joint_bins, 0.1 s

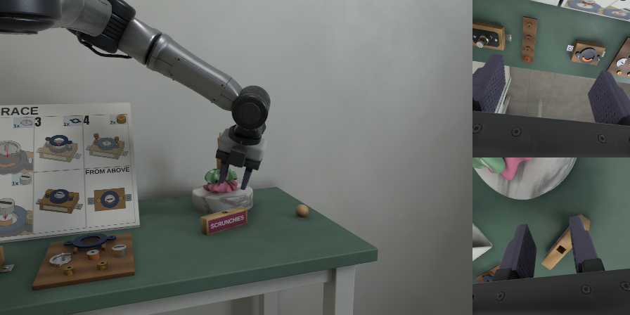R joints 96 8 120 101 109 73 -86, 419 -570 100, 37 10 -92, -43 -86 -27, 40. L joints 95 31 -79 112 99 -101 83, 446 87 333, 0 0 -100, 0 -100 0, 94. Torso joints 386. Camera -355 -331 298, 94 -30 -18, -30 -95 -1

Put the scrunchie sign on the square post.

127 126 127 128 121 126 144 112 128 128 128 128 128 128 128 255 128
